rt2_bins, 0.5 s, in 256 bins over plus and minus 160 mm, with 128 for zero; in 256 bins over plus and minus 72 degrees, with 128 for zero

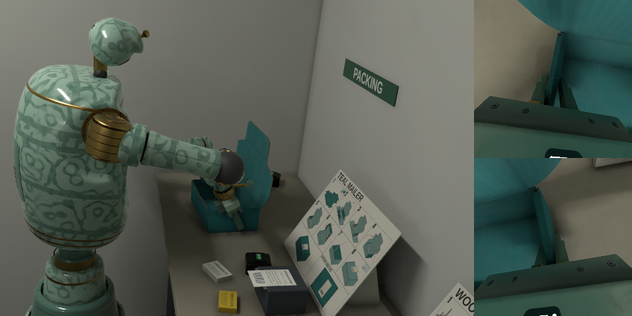R 519 -16 24, 44 -1 -90, -4 -100 0, 9. L 529 234 33, 46 14 -87, -4 -98 -17, 24. Base. Camera -112 -1577 869, 34 88 -34, 94 -32 10

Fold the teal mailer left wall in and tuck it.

0 128 128 128 128 128 128 240 129 134 130 116 127 128 255 128 128 128
